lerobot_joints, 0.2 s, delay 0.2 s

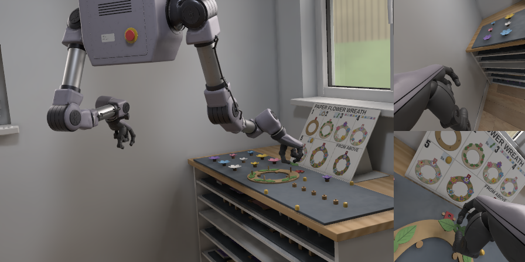R joints 14 3 60 -33 -54 67, 522 -372 54, 0 0 -100, 61 -79 0, 7, tips 14 30 109, 22 58 110, 5 45 63, -12 43 56, -28 40 51. L joints -31 1 126 -6 -58 11, 305 290 154, 0 0 -100, -99 -15 0, 33, tips 15 -14 111, 24 -79 112, 5 -44 74, -11 -40 66, -27 -38 59. Torso joints 654. Base. Camera -1310 -872 519, 88 45 -16, 44 -90 -7
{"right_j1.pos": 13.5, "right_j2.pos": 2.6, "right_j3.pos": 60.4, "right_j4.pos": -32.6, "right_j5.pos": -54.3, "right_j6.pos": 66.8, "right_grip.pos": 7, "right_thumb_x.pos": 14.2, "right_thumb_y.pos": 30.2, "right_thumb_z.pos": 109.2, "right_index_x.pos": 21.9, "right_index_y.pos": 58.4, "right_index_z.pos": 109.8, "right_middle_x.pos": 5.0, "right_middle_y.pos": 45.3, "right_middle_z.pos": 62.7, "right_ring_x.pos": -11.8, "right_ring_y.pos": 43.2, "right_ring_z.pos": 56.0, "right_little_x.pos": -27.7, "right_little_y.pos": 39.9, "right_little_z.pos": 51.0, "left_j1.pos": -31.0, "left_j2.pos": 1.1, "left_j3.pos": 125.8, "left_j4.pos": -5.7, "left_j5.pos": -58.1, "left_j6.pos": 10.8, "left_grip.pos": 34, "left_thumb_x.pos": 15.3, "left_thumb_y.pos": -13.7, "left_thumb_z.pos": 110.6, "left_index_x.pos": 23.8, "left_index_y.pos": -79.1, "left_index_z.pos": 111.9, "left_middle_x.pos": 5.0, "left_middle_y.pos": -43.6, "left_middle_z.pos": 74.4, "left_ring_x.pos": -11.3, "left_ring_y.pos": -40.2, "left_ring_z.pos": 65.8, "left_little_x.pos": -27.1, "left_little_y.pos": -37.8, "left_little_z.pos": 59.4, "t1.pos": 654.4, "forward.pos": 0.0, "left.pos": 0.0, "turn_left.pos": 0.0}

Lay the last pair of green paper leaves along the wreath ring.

{"right_j1.pos": 15.7, "right_j2.pos": 2.2, "right_j3.pos": 54.6, "right_j4.pos": -33.7, "right_j5.pos": -49.7, "right_j6.pos": 66.5, "right_grip.pos": 0, "right_thumb_x.pos": 15.3, "right_thumb_y.pos": 36.1, "right_thumb_z.pos": 107.2, "right_index_x.pos": 22.0, "right_index_y.pos": 53.1, "right_index_z.pos": 107.2, "right_middle_x.pos": 5.0, "right_middle_y.pos": 45.4, "right_middle_z.pos": 62.7, "right_ring_x.pos": -11.6, "right_ring_y.pos": 42.4, "right_ring_z.pos": 56.5, "right_little_x.pos": -27.5, "right_little_y.pos": 40.0, "right_little_z.pos": 50.9, "left_j1.pos": -31.0, "left_j2.pos": 1.1, "left_j3.pos": 125.8, "left_j4.pos": -5.6, "left_j5.pos": -58.1, "left_j6.pos": 10.8, "left_grip.pos": 34, "left_thumb_x.pos": 15.4, "left_thumb_y.pos": -13.5, "left_thumb_z.pos": 110.6, "left_index_x.pos": 23.4, "left_index_y.pos": -79.3, "left_index_z.pos": 112.0, "left_middle_x.pos": 5.0, "left_middle_y.pos": -43.6, "left_middle_z.pos": 74.8, "left_ring_x.pos": -11.3, "left_ring_y.pos": -40.2, "left_ring_z.pos": 65.9, "left_little_x.pos": -27.1, "left_little_y.pos": -37.7, "left_little_z.pos": 58.8, "t1.pos": 654.4, "forward.pos": -0.1, "left.pos": -0.1, "turn_left.pos": 0.0}
